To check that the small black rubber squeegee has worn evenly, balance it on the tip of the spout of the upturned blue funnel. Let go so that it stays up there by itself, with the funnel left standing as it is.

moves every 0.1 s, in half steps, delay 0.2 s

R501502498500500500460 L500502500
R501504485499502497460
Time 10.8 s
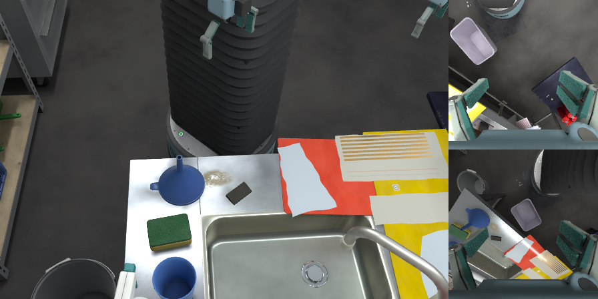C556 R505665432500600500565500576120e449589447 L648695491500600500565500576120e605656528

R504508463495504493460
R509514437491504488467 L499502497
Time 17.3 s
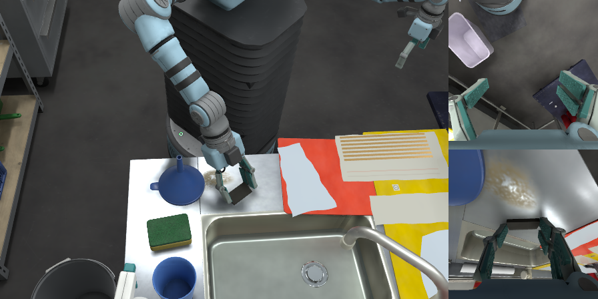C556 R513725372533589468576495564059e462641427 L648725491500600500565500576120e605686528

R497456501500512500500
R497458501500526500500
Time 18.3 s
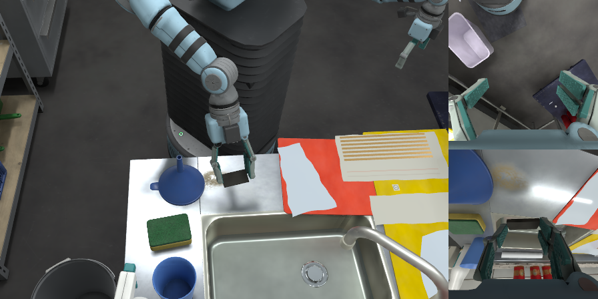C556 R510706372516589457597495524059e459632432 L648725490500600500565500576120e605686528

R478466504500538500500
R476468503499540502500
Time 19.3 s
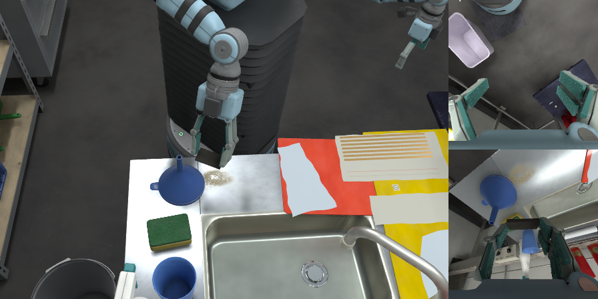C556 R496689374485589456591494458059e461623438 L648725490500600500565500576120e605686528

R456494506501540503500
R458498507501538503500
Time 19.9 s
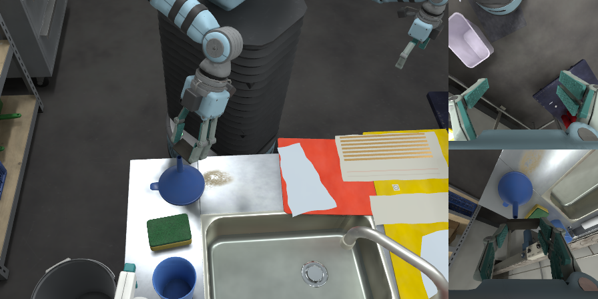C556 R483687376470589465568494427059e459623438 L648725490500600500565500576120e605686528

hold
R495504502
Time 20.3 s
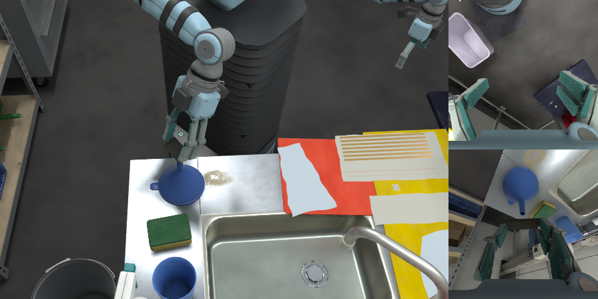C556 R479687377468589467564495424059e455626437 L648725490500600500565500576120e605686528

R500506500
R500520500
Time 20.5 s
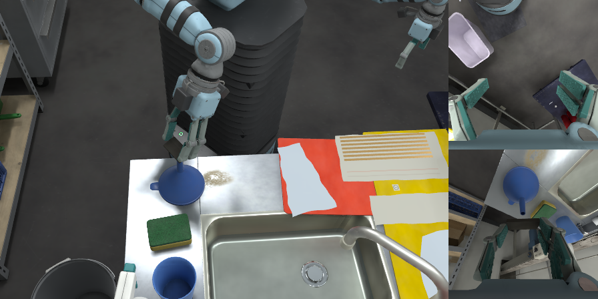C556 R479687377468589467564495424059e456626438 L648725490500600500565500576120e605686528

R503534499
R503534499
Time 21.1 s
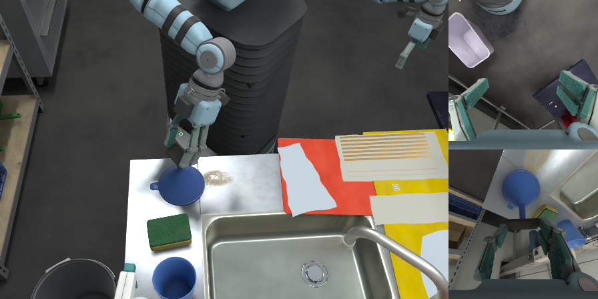C556 R480693377468589467564495424059e456628436 L648725490500600500565500576120e605686528

hold
hold
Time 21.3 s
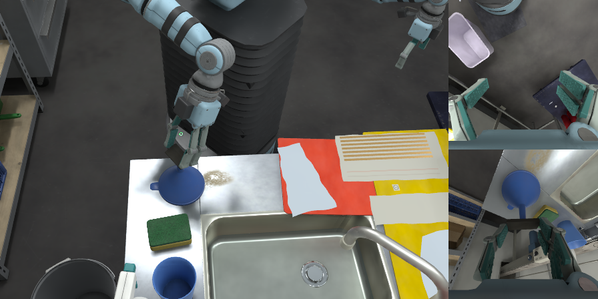C556 R480694377468589467564495424059e455629436 L648725490500600500565500576120e605686528

R500502500500500500525
hold
hold
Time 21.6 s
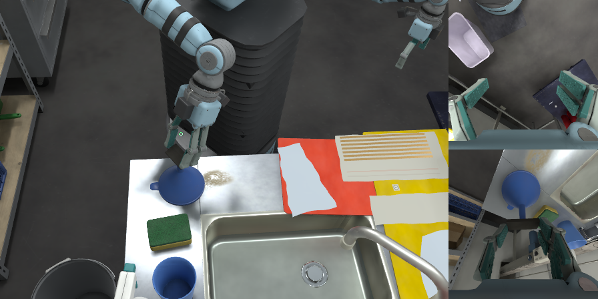C556 R480694377468589467564495424059e455629436 L648725490500600500565500576120e605686528

hold
hold
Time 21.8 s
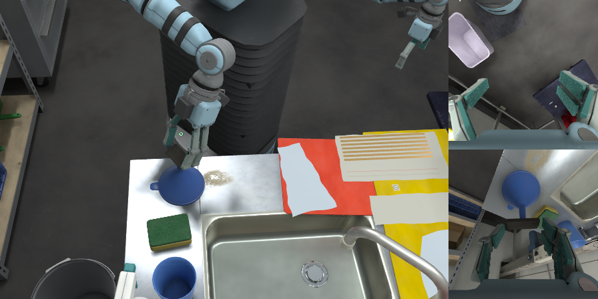C556 R480694377468589467564495424078e455629436 L648725490500600500565500576120e605686528

hold
R498494499
R500476500
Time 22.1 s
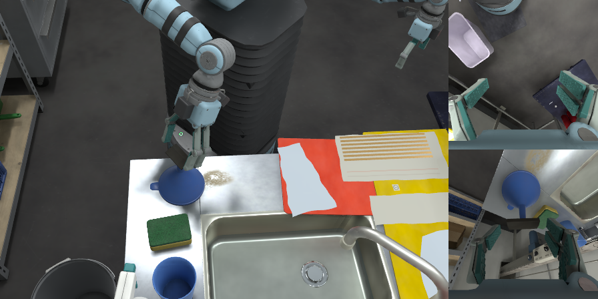C556 R480694377468589467564495424084e455629436 L648725490500600500565500576120e605686528

R500448504
R501422514
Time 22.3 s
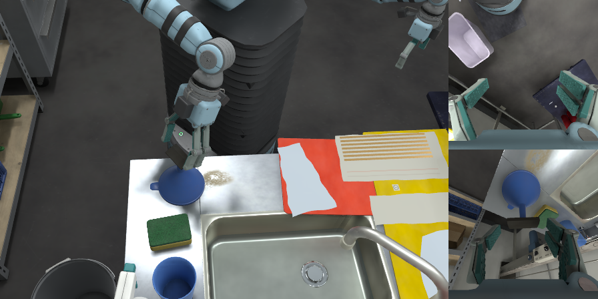C556 R479693377468589467564495424084e455629436 L648725490500600500565500576120e605686528

R500414521
R498428524
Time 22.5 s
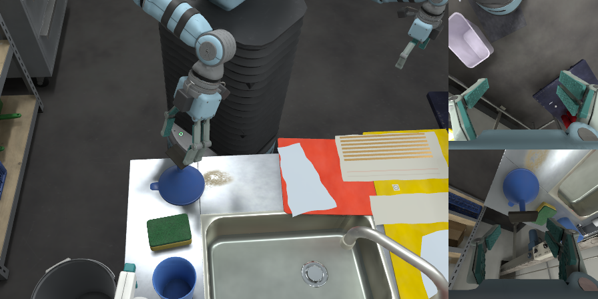C556 R480687378468589467565495424084e455626437 L648725490500600500565500576120e605686528

R499454518
R500480509 L501502498
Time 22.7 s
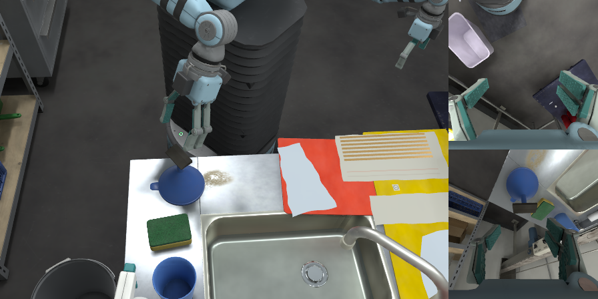C556 R480677380469589467565494424084e455622441 L648725491500600500565500576120e605686528

hold
hold
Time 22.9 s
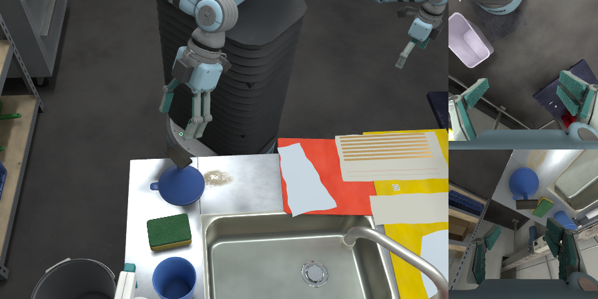C556 R480673382469589467565494424084e455619443 L648725491500600500565500576120e605686528

hold
hold
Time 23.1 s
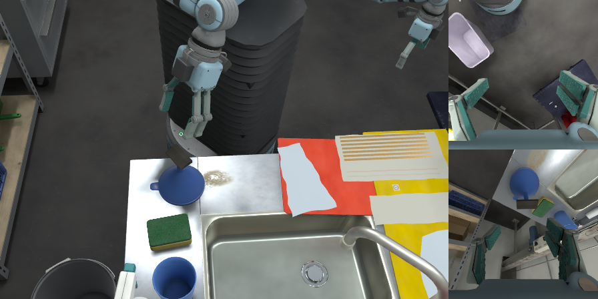C556 R480673382468589467565495424084e455619443 L648725490500600500565500576120e605686528

hold
hold
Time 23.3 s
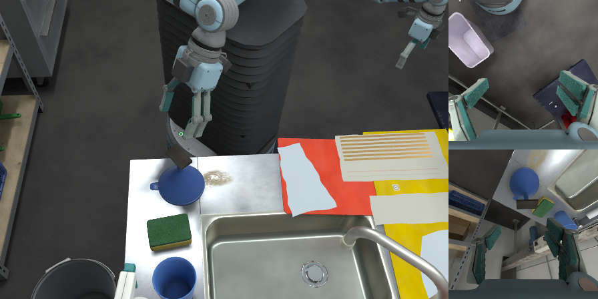C556 R480673382468589467564495424084e455619443 L648725490500600500565500576120e605686528

hold
hold
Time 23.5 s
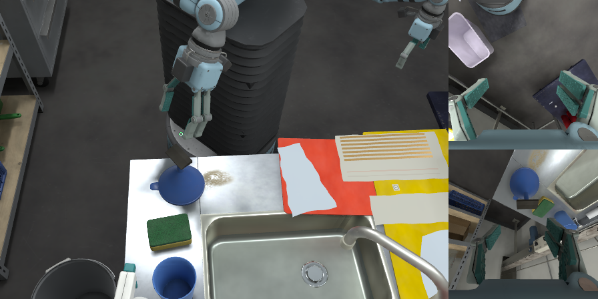C556 R480673382468589467564495424084e455619443 L648725491500600500565500576120e605686528

hold
hold
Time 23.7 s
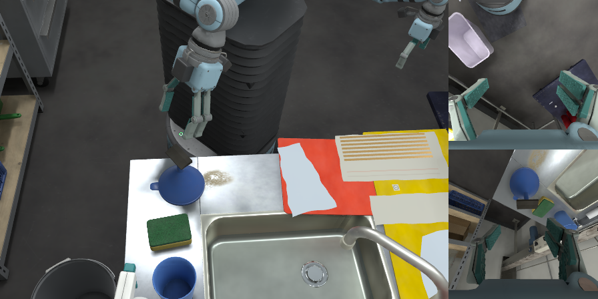C556 R480673382468589467564495424084e455619443 L648725490500600500565500576120e605686528

hold
hold
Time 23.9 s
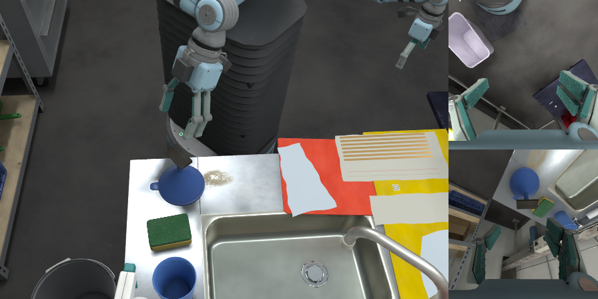C556 R480673382468589467564495424084e455619443 L648725490500600500565500576120e605686528

done
